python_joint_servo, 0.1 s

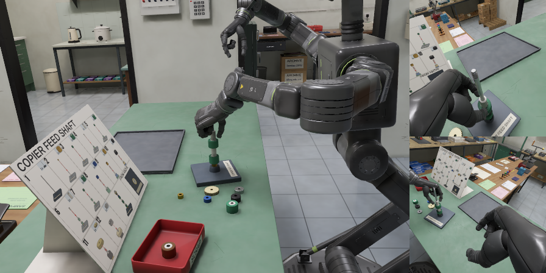R joints 137 71 -99 117 119 -67 35, 376 -194 337, -17 39 -91, 92 40 0, 26, tips 15 18 124, 15 75 125, 6 44 74, -10 40 66, -21 39 59. L joints 104 62 -100 124 70 -48 72, 453 137 144, -6 -42 -91, -99 13 0, 14, tips 15 -26 125, 16 -67 125, 7 -43 74, -10 -40 66, -21 -39 60. Torso joints 252. Base. Camera 364 1199 540, 10 -93 -35, -99 -8 -6
right.servo_j([2.396, 1.239, -1.734, 2.048, 2.082, -1.176, 0.619])
right.gripper.move(0.026)
right.move_thumb(0.015, 0.018, 0.124)
right.move_index(0.015, 0.075, 0.125)
right.move_middle(0.006, 0.044, 0.074)
right.move_ring(-0.010, 0.040, 0.066)
right.move_little(-0.021, 0.039, 0.059)
left.servo_j([1.807, 1.084, -1.737, 2.171, 1.214, -0.836, 1.263])
left.gripper.move(0.014)
left.move_thumb(0.015, -0.026, 0.125)
left.move_index(0.016, -0.067, 0.125)
left.move_middle(0.007, -0.043, 0.074)
left.move_ring(-0.010, -0.040, 0.066)
left.move_little(-0.021, -0.039, 0.060)
torso.move(0.252)
base.move(0.000, 0.000, 0.000)

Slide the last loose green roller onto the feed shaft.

right.move_thumb(0.016, 0.018, 0.124)
right.move_ring(-0.010, 0.040, 0.065)
right.move_little(-0.021, 0.040, 0.059)
left.servo_j([1.807, 1.163, -1.736, 2.149, 1.292, -0.812, 1.132])
left.gripper.move(0.016)
left.move_thumb(0.015, -0.023, 0.125)
left.move_index(0.015, -0.070, 0.125)
left.move_middle(0.007, -0.044, 0.074)
